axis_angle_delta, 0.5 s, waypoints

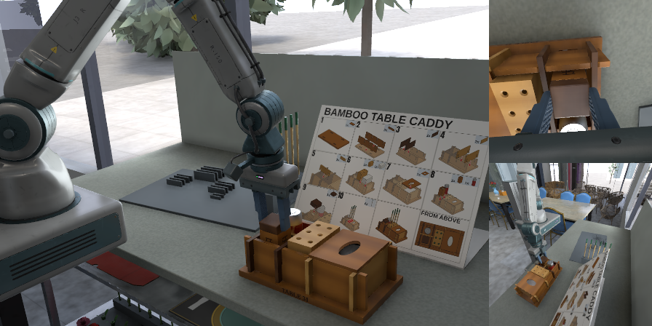R 369 -335 920, 11 1 -99, -3 100 1, 43. Base. Camera -325 -913 1345, 69 65 -32, 66 -75 -7

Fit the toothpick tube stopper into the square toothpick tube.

position: 0.1 0.0 -1.7; rotation: -0.44 0.85 -0.29 0.3; gripper: 3.3
base: 0.0 0.0 0.0
